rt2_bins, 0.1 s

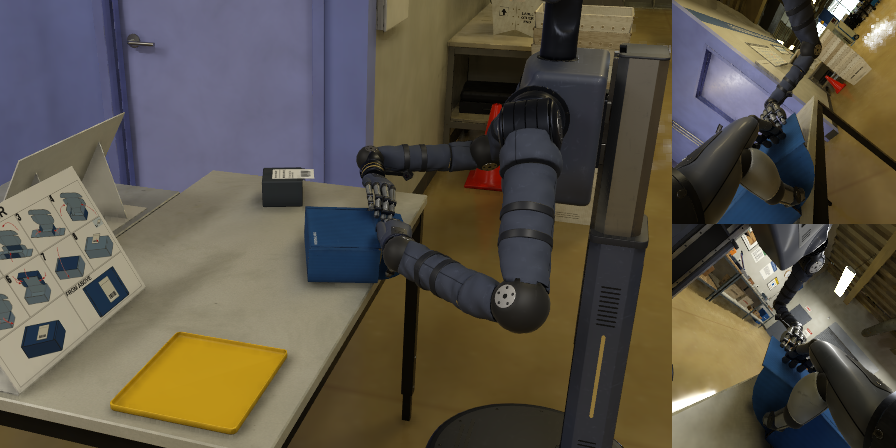R 425 -84 818, -10 63 -77, -50 63 59, 78, tips 14 -1 124, 21 92 125, 4 92 126, -13 92 122, -27 93 107. L 351 87 817, 36 -52 -77, -10 80 -59, 77, tips 15 0 124, 21 -92 126, 4 -92 125, -12 -92 122, -27 -92 108. Base. Camera -48 1661 1572, 30 -87 -39, -95 -32 1

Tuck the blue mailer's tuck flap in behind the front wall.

0 129 127 128 127 129 128 91 128 129 128 128 129 127 128 128 128 128 128 128 128 128 128 127 129 128 128 128 128 93 128 128 128 128 128 128 128 128 128 128 128 128 128 128 128 128 128 128
